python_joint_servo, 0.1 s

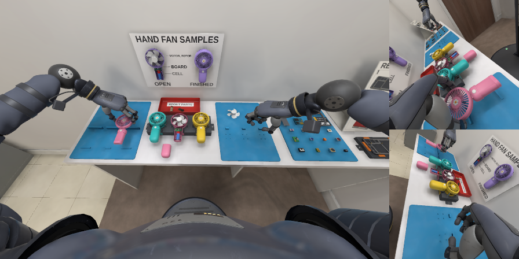R joints 100 85 -101 131 94 -52 -8, 401 -250 124, 0 0 -100, 61 79 0, 15, tips 17 26 107, 17 68 108, 7 43 74, -10 40 66, -21 39 60. L joints 69 64 -69 93 116 -78 -69, 486 286 90, 0 -1 -100, 5 100 -1, 67, tips 14 -5 125, 24 -87 125, 7 -87 125, -10 -41 57, -22 -41 52. Torso joints 622. Base. Head -2 55. Camera 122 -2 523, 57 -2 -82, -4 -100 0
right.servo_j([1.737, 1.478, -1.756, 2.287, 1.648, -0.907, -0.131])
right.gripper.move(0.015)
right.move_thumb(0.017, 0.026, 0.107)
right.move_index(0.017, 0.068, 0.108)
right.move_middle(0.007, 0.043, 0.074)
right.move_ring(-0.010, 0.040, 0.066)
right.move_little(-0.021, 0.039, 0.060)
left.servo_j([1.208, 1.123, -1.203, 1.628, 2.022, -1.360, -1.201])
left.gripper.move(0.067)
left.move_thumb(0.014, -0.005, 0.125)
left.move_index(0.024, -0.087, 0.125)
left.move_middle(0.007, -0.087, 0.125)
left.move_ring(-0.010, -0.041, 0.057)
left.move_little(-0.022, -0.041, 0.052)
torso.move(0.622)
base.move(0.000, 0.000, 0.000)
head.move(-0.035, 0.959)

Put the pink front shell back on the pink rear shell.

right.servo_j([1.737, 1.478, -1.757, 2.286, 1.649, -0.907, -0.132])
right.move_thumb(0.017, 0.025, 0.107)
right.move_middle(0.006, 0.044, 0.074)
left.servo_j([1.225, 1.109, -1.197, 1.639, 2.018, -1.367, -1.167])
left.gripper.move(0.052)
left.move_thumb(0.015, -0.021, 0.124)
left.move_index(0.023, -0.078, 0.125)
left.move_middle(0.006, -0.081, 0.124)
left.move_ring(-0.010, -0.043, 0.056)
left.move_little(-0.021, -0.041, 0.051)
head.move(-0.033, 0.958)
